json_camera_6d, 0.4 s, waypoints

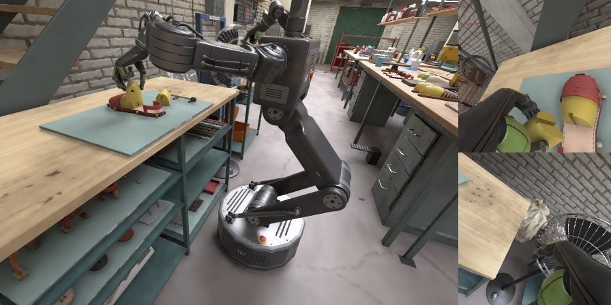R 130 -591 1181, -7 85 52, -87 -31 39, 83, tips 15 -2 125, 24 96 125, 6 97 125, -10 40 66, -22 39 60. L -347 -238 739, -7 85 52, 95 -11 31, 39, tips 15 -19 124, 24 -74 125, 6 -74 125, -10 -43 55, -22 -42 51. Base. Camera 1178, 7 -85 -52
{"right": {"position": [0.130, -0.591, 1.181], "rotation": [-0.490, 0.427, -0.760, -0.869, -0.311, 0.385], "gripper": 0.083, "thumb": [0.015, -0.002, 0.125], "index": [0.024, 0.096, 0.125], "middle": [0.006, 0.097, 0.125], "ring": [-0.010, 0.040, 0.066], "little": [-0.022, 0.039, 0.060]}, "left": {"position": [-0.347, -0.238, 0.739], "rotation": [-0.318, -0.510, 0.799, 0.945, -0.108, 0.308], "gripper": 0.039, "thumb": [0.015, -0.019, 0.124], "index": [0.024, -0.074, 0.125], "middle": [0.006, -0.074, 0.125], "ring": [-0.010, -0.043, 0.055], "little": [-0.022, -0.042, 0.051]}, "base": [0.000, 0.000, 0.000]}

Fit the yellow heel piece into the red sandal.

{"right": {"position": [0.130, -0.591, 1.181], "rotation": [-0.490, 0.426, -0.761, -0.869, -0.311, 0.385], "gripper": 0.084, "thumb": [0.015, -0.002, 0.125], "index": [0.024, 0.096, 0.125], "middle": [0.006, 0.097, 0.125], "ring": [-0.010, 0.040, 0.067], "little": [-0.021, 0.039, 0.060]}, "left": {"position": [-0.332, -0.252, 0.754], "rotation": [-0.725, -0.399, 0.562, 0.685, -0.334, 0.647], "gripper": 0.025, "thumb": [0.017, -0.046, 0.117], "index": [0.023, -0.060, 0.123], "middle": [0.006, -0.060, 0.121], "ring": [-0.011, -0.044, 0.055], "little": [-0.021, -0.041, 0.051]}, "base": [0.000, 0.000, 0.000]}
